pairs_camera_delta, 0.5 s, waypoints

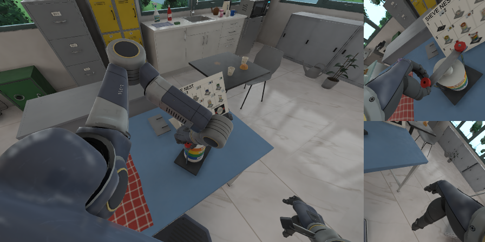R 392 357 497, 0 66 75, 49 -65 58, 96, tips 15 -12 123, 21 102 125, 4 107 125, -12 107 122, -28 105 102. L 28 94 561, 1 67 74, 65 56 -51, 23, tips 15 -27 124, 23 -64 125, 6 -66 125, -10 -43 56, -22 -42 51. Base. Head 30 48. Camera 1511, 0 -67 -75

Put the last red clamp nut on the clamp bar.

R: position x=+0 y=+0 z=+0 thumb thumb_x=+0 thumb_y=+0 thumb_z=+0 index index_x=+0 index_y=+4 index_z=-2 ring ring_x=+0 ring_y=+0 ring_z=+0 little little_x=+0 little_y=+0 little_z=-1 | L: position x=+0 y=+5 z=+5 grip=-15 thumb thumb_x=+2 thumb_y=-18 thumb_z=-5 index index_x=-1 index_y=+9 index_z=-3 middle middle_x=+0 middle_y=+9 middle_z=-3 ring ring_x=+0 ring_y=+0 ring_z=+0 little little_x=+0 little_y=+0 little_z=+0 | base forward=+0 left=+0 turn_left=+0.0
